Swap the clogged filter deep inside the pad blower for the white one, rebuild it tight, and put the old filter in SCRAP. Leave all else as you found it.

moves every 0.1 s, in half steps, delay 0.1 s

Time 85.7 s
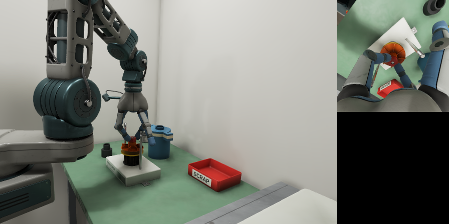C510 R472562442500600500569500573018t500481656i614500646m500518657r386500646e445457388

R500498500500384500500i493500504r507500505
R500498500500388500500t500507497i496500503m500487494r505500503
R500498500500408500500t500503499i501500499m500496498r499500499
R500498500500436500500t500499500i504500497m500501500r495500497
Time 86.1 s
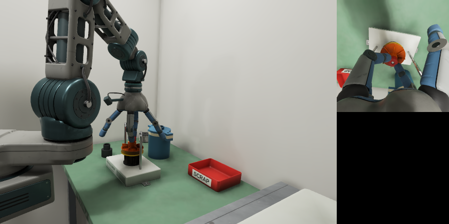C510 R472562442500600500494500600018t500481656i607500650m500518657r393500651e446457387

R500498500500486500500t500497500i504500497m500503500r495500497
R500498500500536500500t500495500m500505500
R500500500500578500500t500492500i506500496m500508500r493500495
R500500500500604500500t500494500i506500496r491500493e501500503
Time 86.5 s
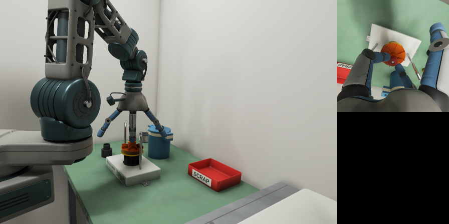C510 R472562442500600501495499600026t500477657i611500647m500522657r388500648e446457386

R501500498499614502500i507500496m500504500r490500492
R501500498499616502500i506500496r493500494
R500500500500616500500i506500495r495500496
R499500502500616500500t500500501i505500496
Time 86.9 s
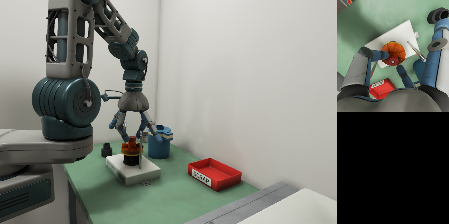C510 R473562441500600500570500571036t500472657i620500642m500528657r378500640e446457387

R500500500500616500500
R500500500500616500500t500504500i502500498m500495500
R500500500500616500500t500505500m500497500
R499500497500612500500t500504498i499500500m500494498r501500501
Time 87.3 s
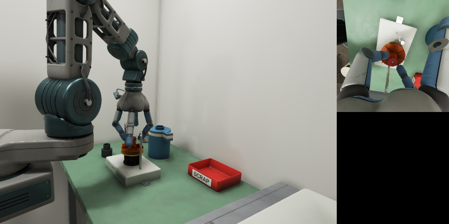C510 R472562442500600500600500494033t500474657i623500639m500526657r376500638e444457389

R500500500500592500500t500504500i501500499m500496500r500500499
R500500500500564500500t500504501e497500501
R500500500500512500500t500502501i501500499m500498501r499500499
R501500498500462500500t500504500m500497501
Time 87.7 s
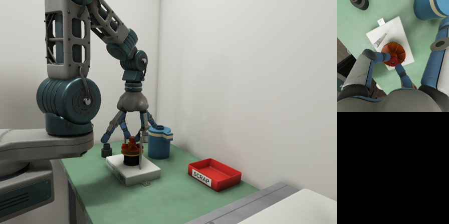C510 R472562441500600500580500441023t500479658i624500638m500521657r377500638e442457390

R500500500500422500500t500502500m500496501
R500500500500398500500t500505498i499500501m500495498r502500502
R500498500500386500500t500508496i495500504m500488494r507500506
R500500500500384500500t500512493i493500506m500483489
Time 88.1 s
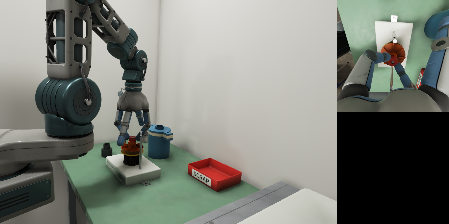C510 R472562441500600500600500496020t500480658i623500638m500520658r376500638e443457389

R500500500500384500500m500483490r507500506
R500498500500384500500t500512495i493500505m500482491r507500505
R500498500500384500500i493500505r507500505
R500498500500384500500i493500505r507500505
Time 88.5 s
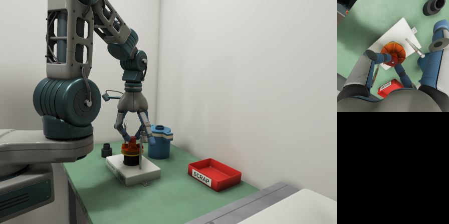C510 R472562441500600500576500565018t500482656i617500644m500519657r384500645e445457388

R500498500500384500500i493500505r507500505
R500498500500386500500t500509496i496500503m500486493r505500503
R500498500500406500500t500503499i501500499m500495498r499500499
R500500500500436500500t500499500i504500497m500501500r496500497
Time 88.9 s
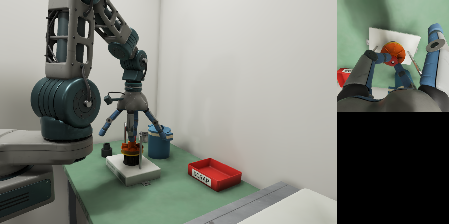C510 R472562441500600500493500600019t500482657i609500650m500519657r392500650e447457386

R500500500500488500500t500497500m500503500r495500497
R500500500500536500500t500495499m500505499
R500500500500578500500t500491500i506500495m500508500r493500495
R500500500500604500500t500493500i508500494m500506500r492500493e499500502
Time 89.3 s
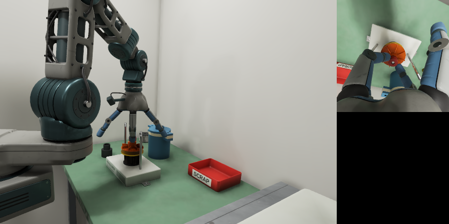C510 R472562441500600500495500600027t500478657i613500647m500523657r387500647e447457386

R500500500500616500500i509500493r491500493
R500500500500616500500i507500495r493500495
R500500500500616500500i504500497
R500500500500616500500i502500498r498500498
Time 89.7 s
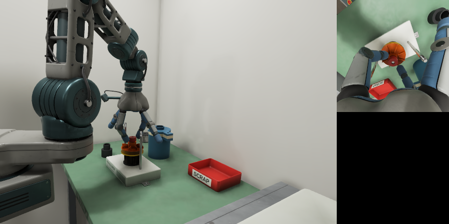C510 R472562441500600500570500571037t500472657i622500639m500528657r377500640e446457387

R500500500500616500500i501500499
R500500500500616500500t500505500m500494500
R499500502500616500500t500503500m500498500
R498500499500612500500t500505498i498500502m500492497r501500501e495500502
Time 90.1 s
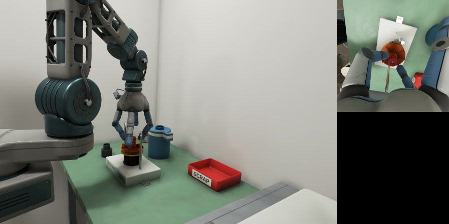C510 R473562441500600500600500505036t500473657i624500638m500527657r376500639e443457389

R500498500500592500500t500505500i501500500m500495500r500500499
R501498498500566500500t500504501
R500500500500536500500i501500499r499500499
Rt500504500m500496500
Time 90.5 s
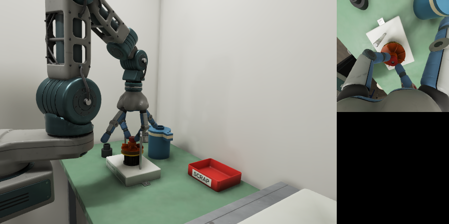C510 R472562441500600500579500438023t500479658i624500638m500521657r377500638e442457389

Rt500504498i499500501m500495498
Rt500508496i495500504m500488494r505500504
R500500500500496500500t500512494i493500506m500482491r507500506
R500500500500476500500m500483491
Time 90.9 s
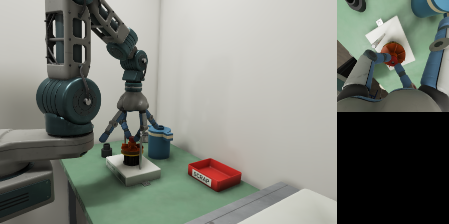C510 R472562441500600500578500437019t500481657i622500640m500519657r378500640e442457390

R500498500500450500500i493500505r507500505
R500498500500420500500i493500505r507500505
R500498500502398501500i493500505r507500505
R500498500502386501500i493500505r507500505
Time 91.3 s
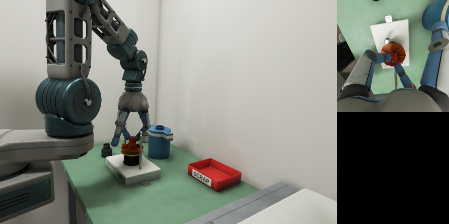C510 R472562441500600500597500476018t500481657i614500646m500518657r386500646e443457389

R500498500500384500500i493500505r507500505
R500498500500384500500i493500504r507500504
R500498500500384500500i493500504r507500504
R500498500500384500500i493500504r508500504
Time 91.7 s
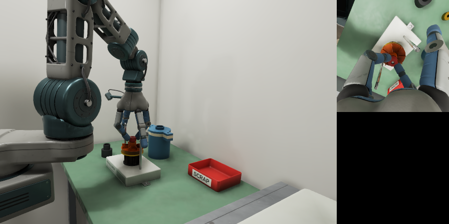C510 R472562441500600500582500557018t500481657i606500652m500518657r394500651e445457388

R500500500500384500500i493500503r507500504
R500498500500384500500
R500498500500388500500t500508496i498500501m500487494r502500501
R500500500500408500500t500503499i502500499m500496498r499500499
